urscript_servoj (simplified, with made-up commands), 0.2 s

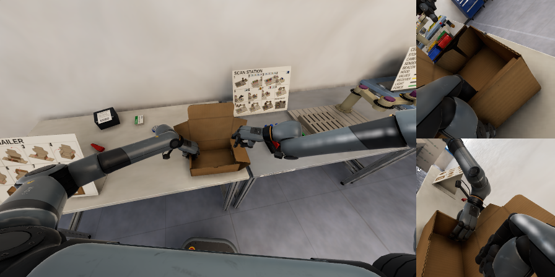R joints 98 69 -135 114 55 26 20, 525 -98 164, 16 37 -92, 23 89 40, 0, tips 24 43 81, 23 47 124, 6 44 75, -13 40 67. L joints 35 52 -56 102 74 -50 -39, 528 122 27, 9 8 -99, -15 99 6, 3, tips 17 -35 123, 24 -55 124, 6 -55 125, -13 -54 121. Torso joints 716. Base. Head 4 50. Camera 127 5 666, 65 4 -76, 6 -100 0
right: servoj([1.7041, 1.1968, -2.3503, 1.9841, 0.9665, 0.4480, 0.3443])
right: rq_move(255)
right: set_thumb([0.024, 0.043, 0.081])
right: set_index([0.023, 0.047, 0.124])
right: set_middle([0.006, 0.044, 0.075])
right: set_ring([-0.013, 0.040, 0.067])
left: servoj([0.6121, 0.9061, -0.9845, 1.7747, 1.2913, -0.8656, -0.6838])
left: rq_move(246)
left: set_thumb([0.017, -0.035, 0.123])
left: set_index([0.024, -0.055, 0.124])
left: set_middle([0.006, -0.055, 0.125])
left: set_ring([-0.013, -0.054, 0.121])
set_torso([0.716])
set_base([0.000, 0.000, 0.0000])
set_head([0.0645, 0.8675])

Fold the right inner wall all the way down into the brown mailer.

right: servoj([1.7134, 1.1768, -2.3844, 1.9250, 0.8779, 0.5293, 0.4142])
right: set_thumb([0.025, 0.044, 0.080])
right: set_index([0.023, 0.048, 0.124])
right: set_ring([-0.013, 0.041, 0.068])
left: servoj([0.6135, 0.9077, -0.9835, 1.7780, 1.2906, -0.8684, -0.6790])
left: rq_move(255)
left: set_thumb([0.022, -0.067, 0.109])
left: set_index([0.023, -0.037, 0.116])
left: set_middle([0.006, -0.046, 0.120])
left: set_ring([-0.013, -0.049, 0.119])
set_torso([0.714])
set_base([0.000, 0.000, -0.0001])
